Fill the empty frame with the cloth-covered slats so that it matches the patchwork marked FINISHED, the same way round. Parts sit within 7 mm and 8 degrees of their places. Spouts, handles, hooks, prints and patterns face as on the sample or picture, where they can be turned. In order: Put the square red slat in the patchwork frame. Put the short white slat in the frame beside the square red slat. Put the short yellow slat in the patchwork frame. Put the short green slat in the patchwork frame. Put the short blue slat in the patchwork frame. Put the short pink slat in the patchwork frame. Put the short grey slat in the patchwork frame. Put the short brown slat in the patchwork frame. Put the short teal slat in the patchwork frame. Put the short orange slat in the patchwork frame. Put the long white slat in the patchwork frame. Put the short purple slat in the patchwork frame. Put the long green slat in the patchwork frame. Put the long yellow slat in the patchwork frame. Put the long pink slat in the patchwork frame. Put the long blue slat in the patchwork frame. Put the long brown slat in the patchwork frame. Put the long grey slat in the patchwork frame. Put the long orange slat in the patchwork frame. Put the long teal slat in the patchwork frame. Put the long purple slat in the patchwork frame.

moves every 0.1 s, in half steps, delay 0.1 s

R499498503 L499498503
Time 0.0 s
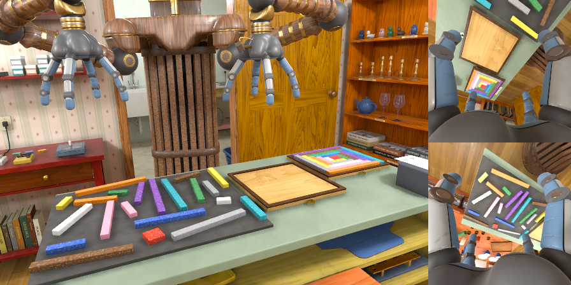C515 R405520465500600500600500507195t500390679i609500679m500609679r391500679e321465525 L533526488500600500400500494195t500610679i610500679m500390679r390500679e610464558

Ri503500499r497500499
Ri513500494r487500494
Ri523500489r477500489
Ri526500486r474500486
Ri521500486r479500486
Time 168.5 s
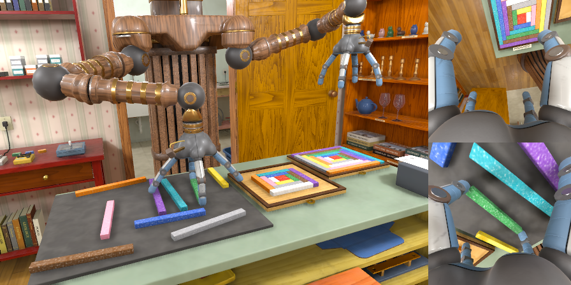C515 R480594469500600500479500598161t500408679i637500665m500588679r363500665e377509480 L631526559500600500441500420195t500610679i610500679m500390679r390500679e628469663

R498478501i492500505r508500505
R498470501i494500504r507500504
R501464502500502500500
R508462504500506500500
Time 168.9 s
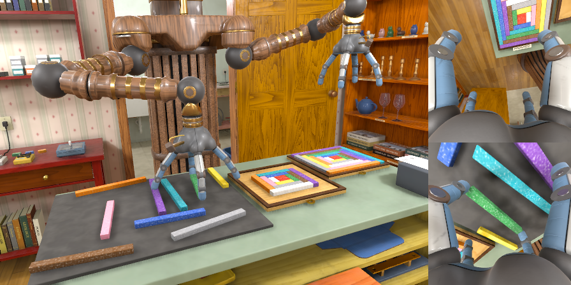C515 R480589469500600500479500598160t500408679i628500671m500588679r372500670e376507480 L631526559500600500441500420195t500610679i610500679m500390679r390500679e628469663

R519466511500512500500
R530474516500518500500e535484488
R541484521500526500500
R548492525500532500500
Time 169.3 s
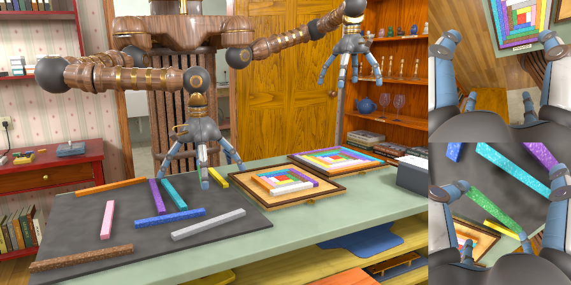C515 R485582472500600500490500599160t500408679i627500672m500588679r373500671e380504479 L631526559500600500441500420195t500610679i610500679m500390679r390500679e628469663

R555496528500534500500
R558496529500536500500
R559498530500536500500
R559498530499536498500e564502491
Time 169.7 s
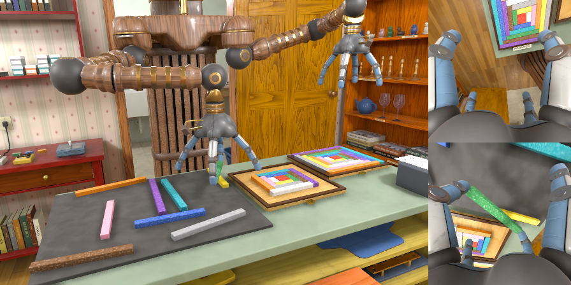C515 R498581477499600500517500599160t500408679i627500672m500588679r373500671e392505476 L631526559500600500441500420195t500610679i610500679m500390679r390500679e628469663

R558498529499534498500
R558498529500534500500
R557500531502536499500
R559498530501536497500
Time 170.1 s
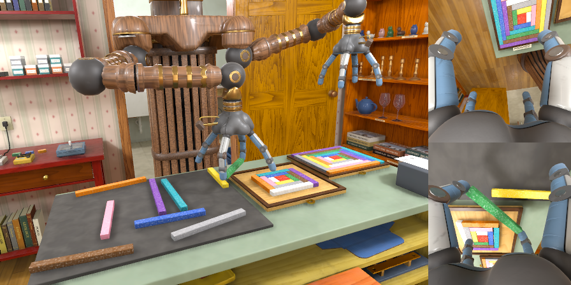C515 R511582484499600500543500590160t500408679i627500672m500588679r373500671e406506474 L631526559500600500441500420195t500610679i610500679m500390679r390500679e628469663

R559498530499534498500e566504501
R558500529499536498500e567500503
R558502529499536498500
R555504528499536498500
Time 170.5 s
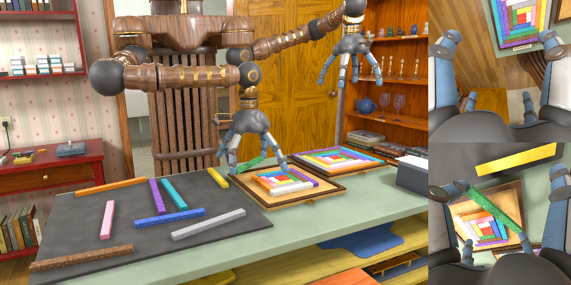C515 R525582490500600500567500575160t500408679i627500672m500588679r373500671e420507475 L631526559500600500441500420195t500610679i610500679m500390679r390500679e628469663

R551506526499534498500
R544508523502534499500
R538510520502534499500e547506509
R530512516499530498500e537508509
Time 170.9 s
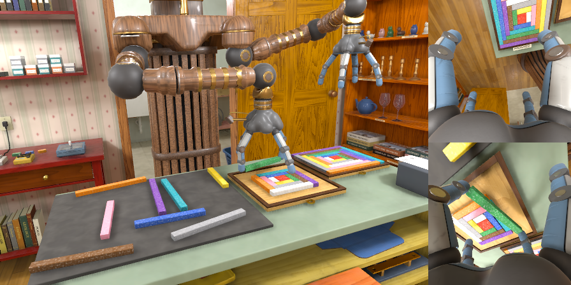C515 R536584495500600501584500554160t500408679i627500672m500588679r373500671e432510477 L631526559500600500441500420195t500610679i610500679m500390679r390500679e628469663

R523510513499524498500e529508507
R517508510499520498500e524512508
R513506508499512498500e518506505
R506502506502506499500e512504504
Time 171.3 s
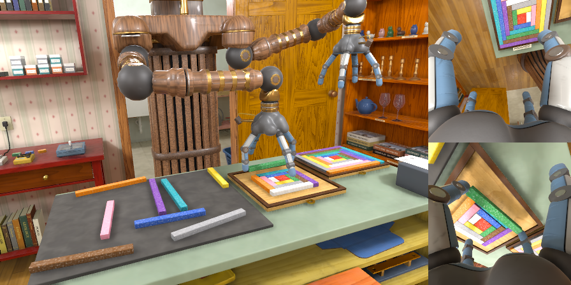C515 R542586498500600500592500538160t500408679i627500672m500588679r373500671e438511478 L631526559500600500441500420195t500610679i610500679m500390679r390500679e628469663

R501500502500504500500
hold
hold
hold
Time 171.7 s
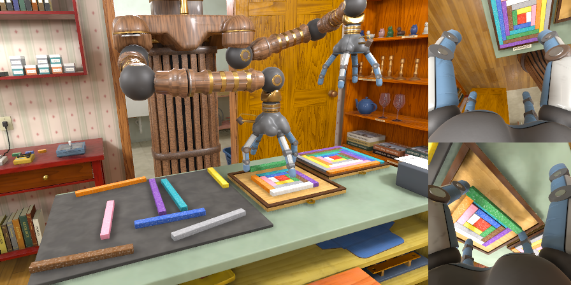C515 R542587498500600500593500536160t500408679i627500672m500588679r373500671e440511478 L631526559500600500441500420195t500610679i610500679m500390679r390500679e628469663

R498506504
R499514506
R501518504
R499516503
R498514501
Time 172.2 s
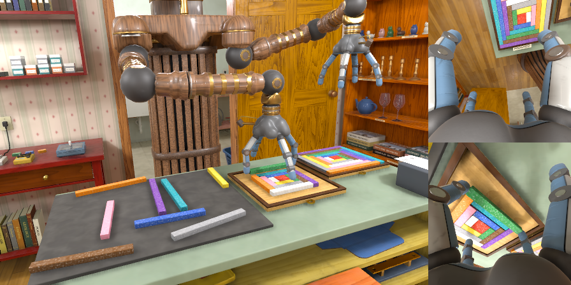C515 R543589498500600500593500536160t500408679i627500672m500588679r373500671e440513479 L631526559500600500441500420195t500610679i610500679m500390679r390500679e628469663

R499508498
R498504497
hold
R497500499502502499500
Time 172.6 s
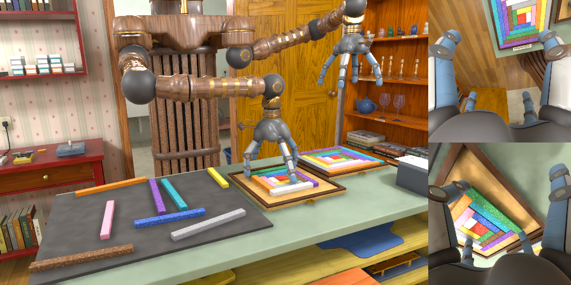C515 R543592498500600500593500536160t500408679i627500672m500588679r373500671e440515479 L631526559500600500441500420195t500610679i610500679m500390679r390500679e628469663

hold
R498500501500500500500
hold
Rt500504501m500494501r501500501
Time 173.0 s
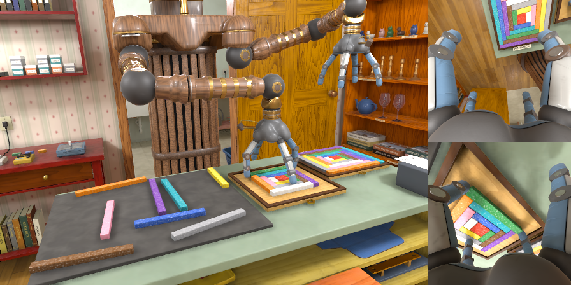C515 R543592498500600500594500535160t500408679i627500672m500588679r373500671e440515479 L631526559500600500441500420195t500610679i610500679m500390679r390500679e628469663

Rt500501500m500498500
R496500501t500499500m500501500r500501500
Rt500499500m500501500
Rt500498500m500502500
R498500501t500498500m500503500r500499500
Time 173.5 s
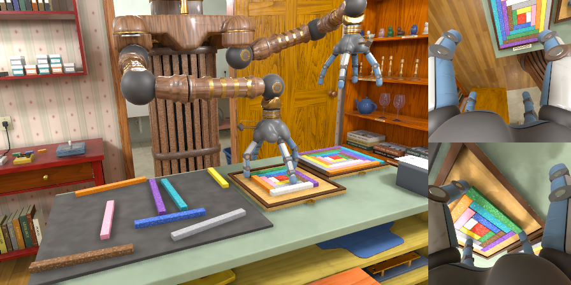C515 R543592498500600500593500536163t500406679i627500672m500589679r373501671e440515479 L631526559500600500441500420195t500610679i610500679m500390679r390500679e628469663

Rt500495500i503500498m500507500r497499498
Rt500496500i511500493m500507500r490499493
Rt500499500i514500490r488499492
Ri513500490r487500491
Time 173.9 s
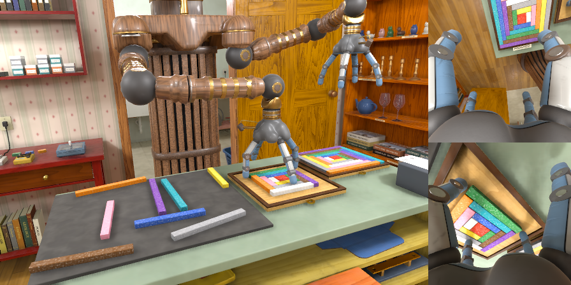C515 R543592498500600500593500536174t500402679i631500669m500595679r369500668e440515479 L631526559500600500441500420195t500610679i610500679m500390679r390500679e628469663

Ri508500493
Ri505500495r494500495
Ri503500497
hold
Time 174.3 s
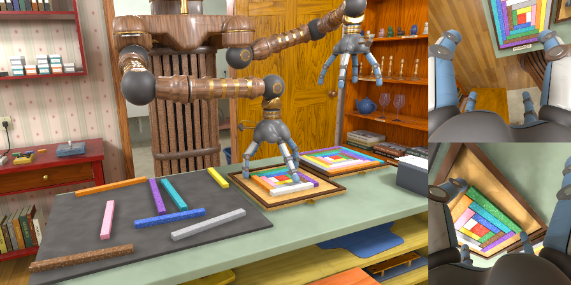C515 R543592498500600500593500535175t500402679i644500659m500597679r356500659e440515479 L631526559500600500441500420195t500610679i610500679m500390679r390500679e628469663

hold
R497494502
R497488502
R498476501
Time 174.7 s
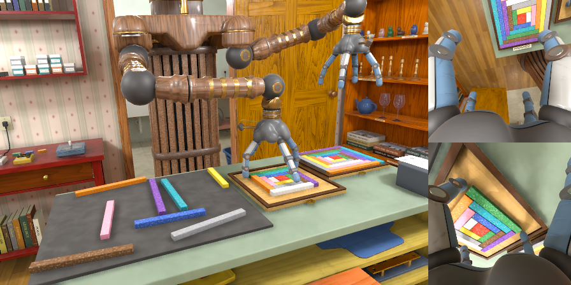C515 R543592498500600500593500536175t500402679i645500658m500597679r354500658e440515479 L631526559500600500441500420195t500610679i610500679m500390679r390500679e628469663

R498468501
R494464502500504500500
R486466500500510500500e495482496
R478472500500516500500e487484495
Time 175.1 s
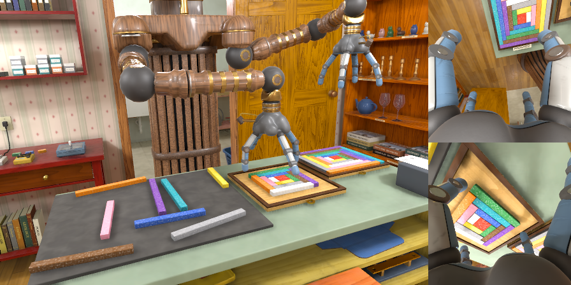C515 R542585498500600500594500533175t500402679i645500658m500597679r354500658e440512479 L631526559500600500441500420195t500610679i610500679m500390679r390500679e628469663

R473480499500524500500e479494495
R464488497500530500500e474498493
R460492498500534500500
R457496497500536500500
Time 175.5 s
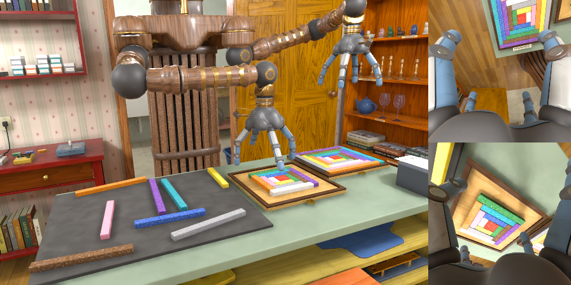C515 R536582497500600500599500514175t500402679i645500658m500597679r354500658e434510477 L631526559500600500441500420195t500610679i610500679m500390679r390500679e628469663

R458496499500536500500
R457498497501536502500
R456500499501538502500e466504496
R456500499500538500500
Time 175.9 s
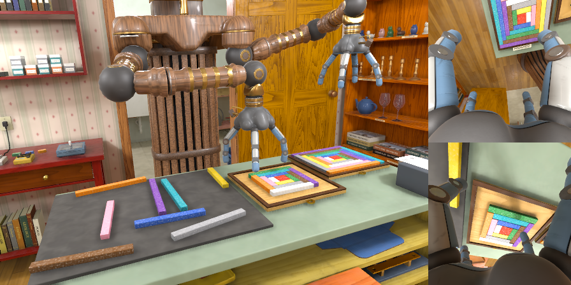C515 R527581496500600500599500486175t500402679i645500658m500597679r354500658e426512476 L631526559500600500441500420195t500610679i610500679m500390679r390500679e628469663

R457498497500536500500
R457498497502536499500
R457500497500536500500
R454500497501536502500
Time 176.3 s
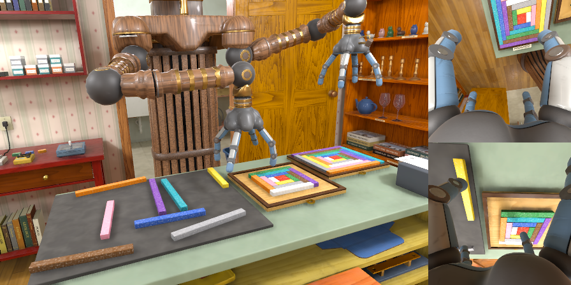C515 R518581496501600500591499458175t500402679i645500658m500597679r354500658e416513475 L631526559500600500441500420195t500610679i610500679m500390679r390500679e628469663

R456500499501536502500e464502500
R456500499500536500500
R456502499500536500500
R457504497501536502500
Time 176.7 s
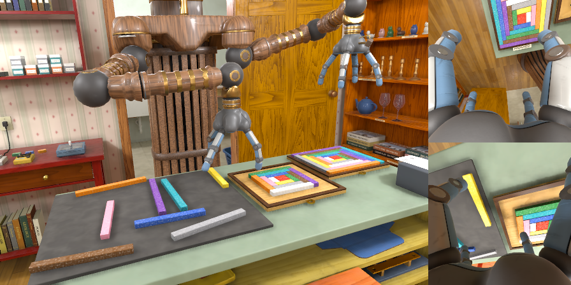C515 R509582495501600500576499434175t500402679i645500658m500597679r354500658e407514475 L631526559500600500441500420195t500610679i610500679m500390679r390500679e628469663

R460506498501536502500
R464508497500536500500
R468512500500536500500e473512506
R473514499500534500500e477510506
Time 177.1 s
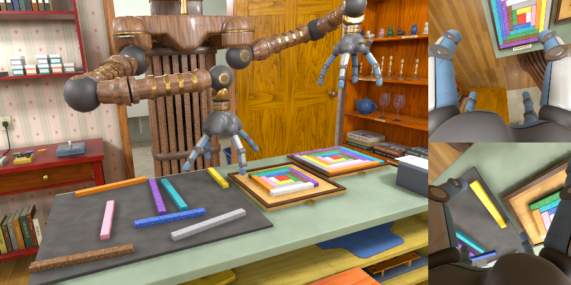C515 R501584494500600500554500416175t500402679i645500658m500597679r354500658e399518477 L631526559500600500441500420195t500610679i610500679m500390679r390500679e628469663

R476514500500528500500
R481512501500522500500
R487508499500516500500
R491506501500510500500
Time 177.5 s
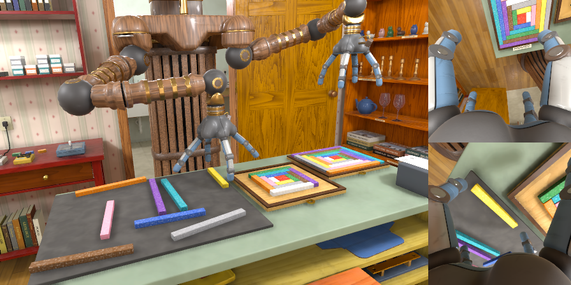C515 R497587494500600500536500407175t500402679i645500658m500597679r354500658e394521478 L631526559500600500441500420195t500610679i610500679m500390679r390500679e628469663

R494502502
R496500501500502500500
hold
hold
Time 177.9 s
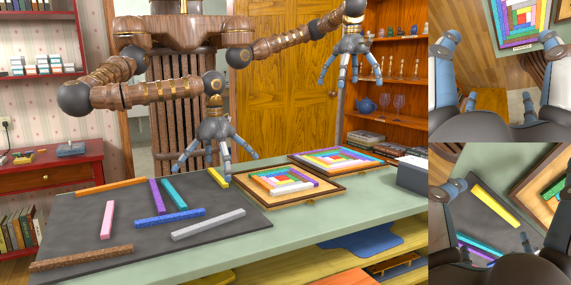C515 R496587494500600500532500405175t500402679i645500658m500597679r354500658e393522478 L631526559500600500441500420195t500610679i610500679m500390679r390500679e628469663

hold
R497506502
R498514504
R497520502
R498520501
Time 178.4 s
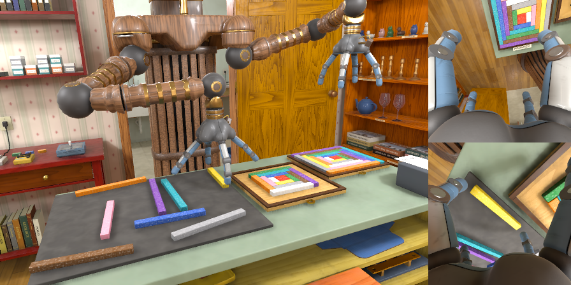C515 R496590494500600500532500405175t500402679i645500658m500597679r354500658e393523479 L631526559500600500441500420195t500610679i610500679m500390679r390500679e628469663

R498516501
R498512501
R497508502
R497504502
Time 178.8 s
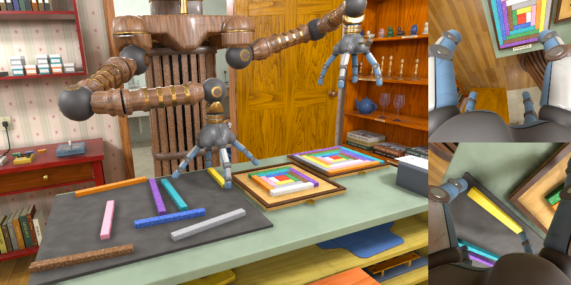C515 R496593494500600500532500405175t500402679i645500658m500597679r354500658e393525479 L631526559500600500441500420195t500610679i610500679m500390679r390500679e628469663

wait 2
Rt500503500m500497500
Rt500505500m500495500
Rt500505500m500495500
Rm500495500
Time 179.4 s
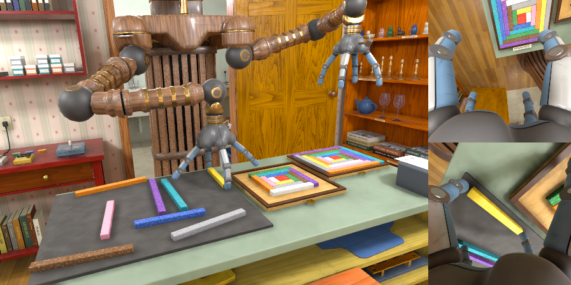C515 R496594494500600500532500405168t500406679i645500658m500593679r354500658e392526479 L631526559500600500441500420195t500610679i610500679m500390679r390500679e628469663

Rt500502500m500495500
Rt500502500
Rt500499500m500499500
Rt500502501i498500502m500494501r503500503
Rt500504501i495500504m500493501r507500506
Rt500506501i493500506m500492501r508500506
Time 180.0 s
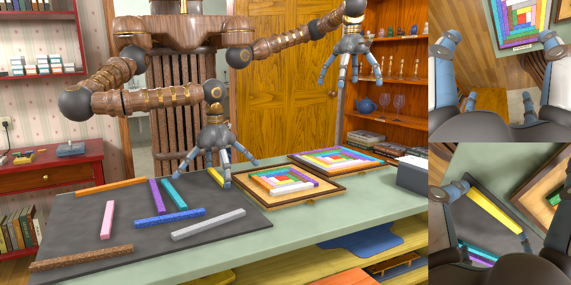C515 R496594494500600500532500405162t500407679i645500658m500589679r355500658e392526479 L631526559500600500441500420195t500610679i610500679m500390679r390500679e628469663

Ri492500506r508500506
R498492501i493500505r508500506
R498484501i493500505r508500505e507486496
R498474501i494500504r508500505
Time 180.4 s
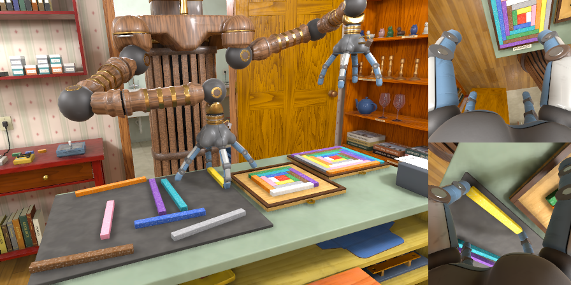C515 R496593494500600500532500405161t500408679i636500665m500589679r365500666e393525479 L631526559500600500441500420195t500610679i610500679m500390679r390500679e628469663

R500466500i495500504
R509462492i495500504r503500502
R525464480500498500500
R547474466
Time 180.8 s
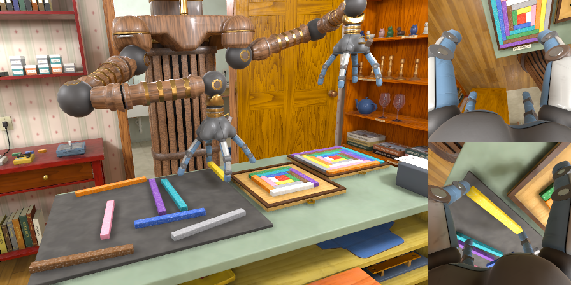C515 R497586493500600500532500405161t500408679i630500670m500589679r372500671e394521478 L631526559500600500441500420195t500610679i610500679m500390679r390500679e628469663

R565484454e567480489
R574498445500498500500e574486491
R576506444e576490495
R567510453499498498500
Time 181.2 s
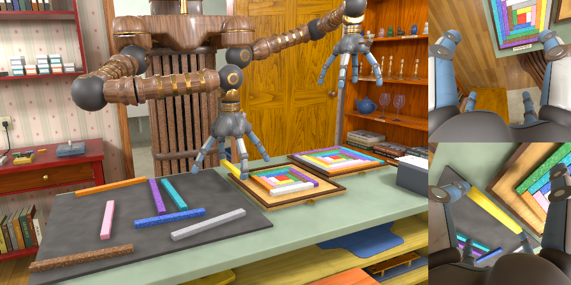C515 R511583483499600501534501406161t500408679i628500671m500589679r373500671e407517476 L631526559500600500441500420195t500610679i610500679m500390679r390500679e628469663

R555510460
R539510469496498498500
R529508478
R517506486
